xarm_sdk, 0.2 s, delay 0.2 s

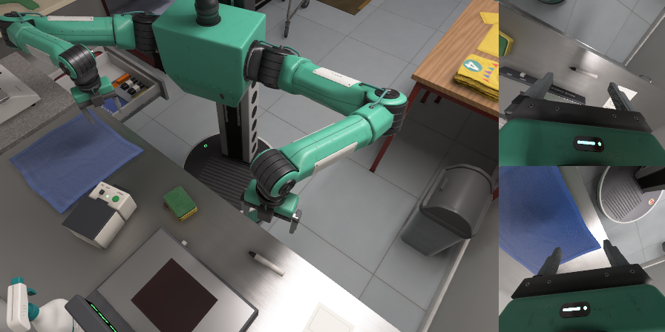R 424 -201 452, 0 -1 -100, -81 58 0, 82. L 576 423 493, 0 0 -100, 0 100 0, 110. Base. Camera 909 521 1229, -51 -23 -83, -40 92 -1
right.set_servo_cartesian([423.9, -201.3, 452.1, -179.7, -0.6, -125.5])
right.set_gripper_position(636)
left.set_servo_cartesian([576.0, 423.3, 493.3, -179.9, -0.1, -180.0])
left.set_gripper_position(850)
base.move(0.0, 0.0, 0.0)

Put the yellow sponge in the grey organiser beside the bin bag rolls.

right.set_servo_cartesian([422.6, -201.2, 452.8, -179.6, -0.5, -125.5])
left.set_servo_cartesian([574.7, 423.3, 494.2, -179.9, -0.1, -180.0])
base.move(25.5, 82.4, 11.9)
